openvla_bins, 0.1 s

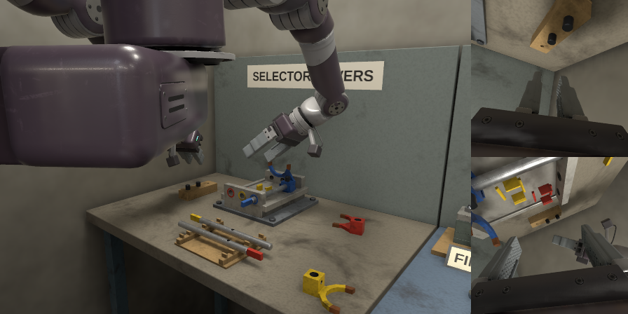R 63 -9 914, -71 56 43, -58 -10 -81, 94. L -118 4 1029, 26 52 82, -94 -5 33, 26. Camera 345, -1 -97 -22

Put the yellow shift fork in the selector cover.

127 127 125 127 129 126 255 128 128 128 128 130 129 71
